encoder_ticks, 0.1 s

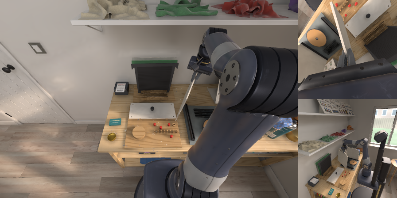R joints 13 20 75 2 78 13, 509 -91 389, 13 1 -99, 44 90 7, 6. Torso joints 583. Base. Head 0 49. Camera 19 153 786, 66 0 -75, 0 -100 0
2192,2278,2900,2074,2934,2197,6,583,0,0,2048,2049,2602

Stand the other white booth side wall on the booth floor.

2234,2258,2936,2069,2935,2052,5,583,0,0,2048,2049,2602
